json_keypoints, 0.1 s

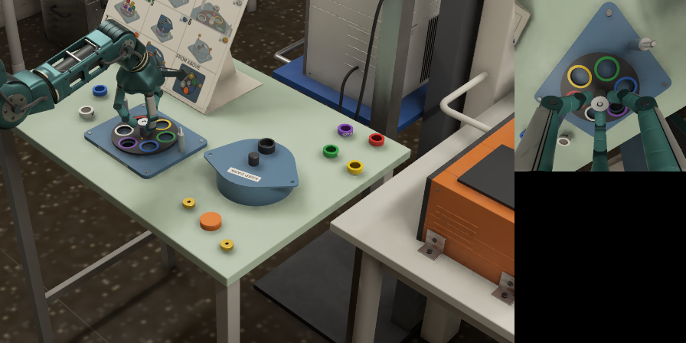R 520 106 933, 0 1 -100, -92 -39 0, 26, tips 0 -22 152, 18 11 152, -18 10 152. Base. Camera -206 -1254 1979, 48 63 -61, 80 -60 1
{"arm": {"points": [520.3, 105.3, 1053.0, 541.2, 115.2, 933.0, 499.0, 97.1, 932.9], "thumb": [0.0, -21.9, 152.2], "index": [18.3, 10.6, 152.3], "middle": [-18.0, 10.4, 152.2]}, "base": [0.0, 0.0, 0.000]}

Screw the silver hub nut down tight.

{"arm": {"points": [520.4, 105.4, 1051.9, 539.1, 121.5, 931.8, 500.4, 88.8, 932.0], "thumb": [0.0, -24.9, 152.2], "index": [21.3, 12.6, 152.3], "middle": [-20.0, 11.4, 152.2]}, "base": [-0.1, 0.0, 0.001]}
